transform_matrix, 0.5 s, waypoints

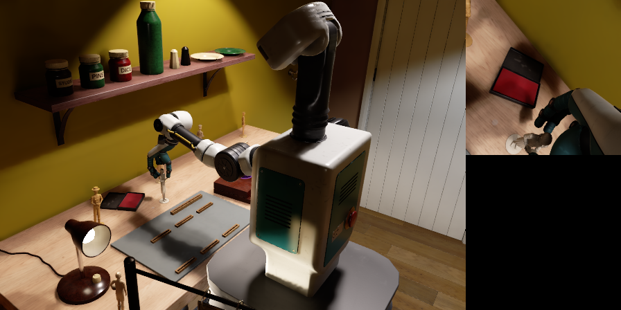R 672 -265 997, -15 -5 -99, 95 27 -16, 32, tips 15 23 125, 24 69 126, 6 69 126, -10 40 66, -21 39 59. Base. Camera -307 642 1684, 53 -73 -42, -80 -60 2
matrix: -0.273 0.950 -0.152 0.672 0.962 0.269 -0.046 -0.265 -0.003 -0.159 -0.987 0.997; gripper: 0.032; thumb: 0.015 0.023 0.125; index: 0.024 0.069 0.126; middle: 0.006 0.069 0.126; ring: -0.010 0.040 0.066; little: -0.021 0.039 0.059
base: 0.000 0.000 0.000

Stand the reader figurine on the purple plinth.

matrix: -0.271 0.951 -0.152 0.673 0.963 0.267 -0.046 -0.265 -0.003 -0.159 -0.987 0.997; gripper: 0.012; thumb: 0.015 0.032 0.125; index: 0.024 0.056 0.126; middle: 0.006 0.058 0.126
